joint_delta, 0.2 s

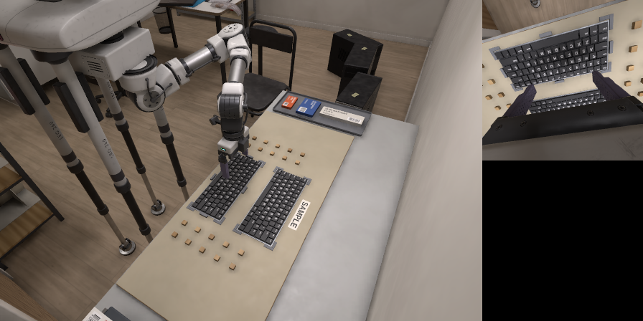R joints -61 104 86 133 77 84 115, 587 -43 111, 0 0 -100, 11 99 0, 110. Torso joints 616. Base. Camera 921 -640 807, -33 62 -71, 91 42 -5

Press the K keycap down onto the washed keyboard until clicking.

done
